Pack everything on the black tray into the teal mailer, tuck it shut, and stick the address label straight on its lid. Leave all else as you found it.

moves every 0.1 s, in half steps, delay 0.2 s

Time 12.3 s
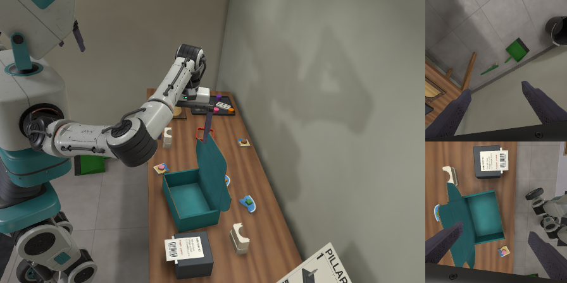C536 R497653463500600500400500493128e478609398 L349658617509593537403500522100e278635574

B500500551
R501500498 B500500543
B500500533
R501500498 L502500501 B500500523
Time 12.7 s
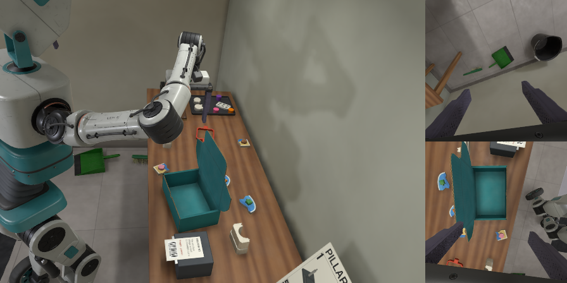C536 R495653484500600500403500477128e485609413 L325658613503593537400500507100e265635562

R501500498 B500500513
R501500498 L504500502 B502500504
R501500498 B511500499
L502500501 B524500499
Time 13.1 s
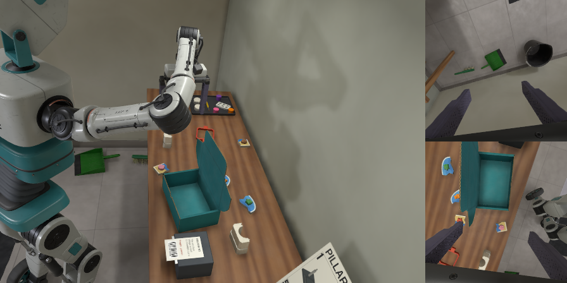C536 R493653494500600500405500470128e489609423 L314658610500593538400500499100e258634555

B537500500
B548500500
B556500500
B560500500
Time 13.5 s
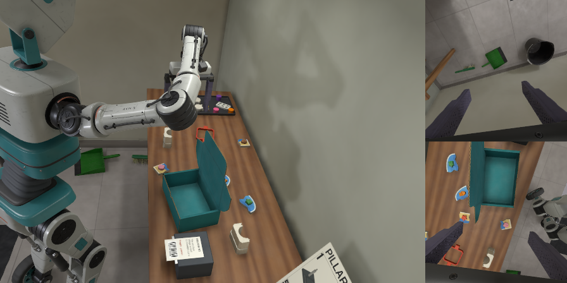C536 R500653503500600500405500470128e497609435 L321657620500593538400500499100e266634567

B562500500
B561500500
B556500499
B549500499
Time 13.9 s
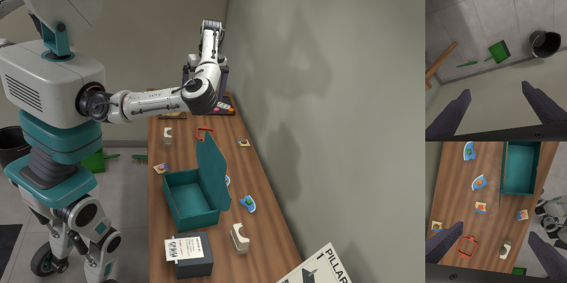C536 R512653523500600500405500470128e508609452 L333658640500593537400500499100e277634584

B539500500
B528500500
B515500500
B504500498
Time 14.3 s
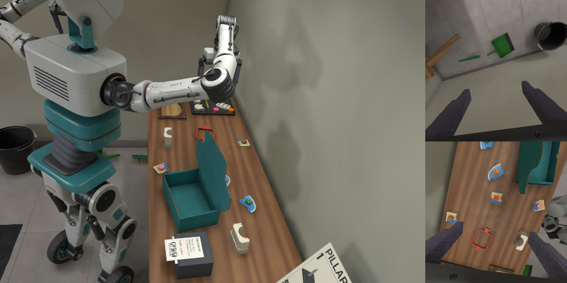C536 R525653543500600500405500470128e521609472 L346658660500593537400500499100e290634605

B498500494
B498500487
B500500479
R502502501 B501500471
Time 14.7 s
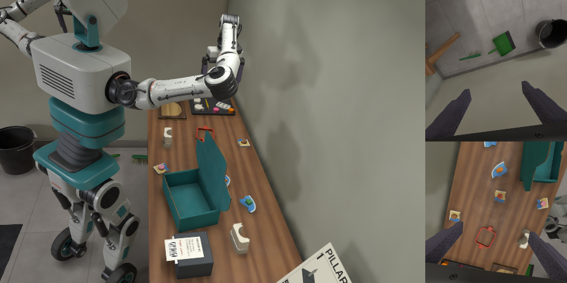C536 R526653543500600500404500471128e521609472 L348658662500593537400500500100e291634607

L502500501 B501500465
B501500459
R501500498 L503500499 B500500452
R501500498 B500500446
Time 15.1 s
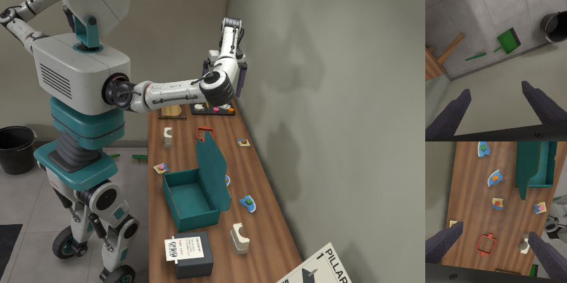C536 R528653530500600500402500480128e515610458 L363658665504593537400500510100e303634618

R499500497500502500500 B500500441
B500500436
B500500432
B500500428
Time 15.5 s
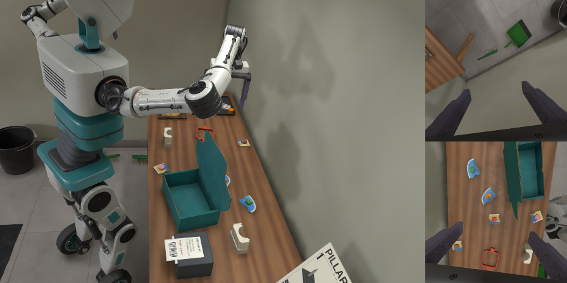C536 R529653510500600500400500495128e507610443 L386658668509593536403500524100e317634629

R501500498 B500500424
B500500421
B500500419
L502500501 B500500418
